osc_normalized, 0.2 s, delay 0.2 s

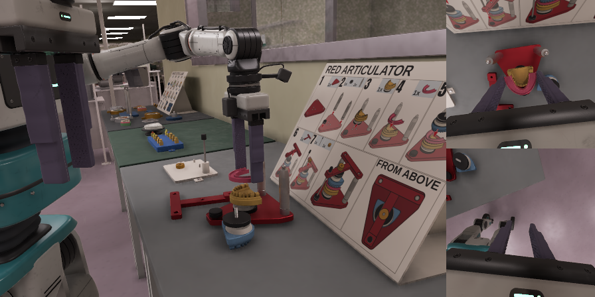R 345 -275 1139, 0 0 -100, -3 -100 0, 43. L 527 72 1008, 0 0 -100, 42 -91 0, 77. Base. Camera 557 -610 1238, -11 96 -25, 99 10 -7

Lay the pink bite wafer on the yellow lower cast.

[0.000, 0.000, 0.000, 0.000, 0.000, 0.000, 0.33, 0.000, -0.002, -0.087, 0.000, 0.000, 0.000, -0.17, 0.000, 0.000, 0.000]
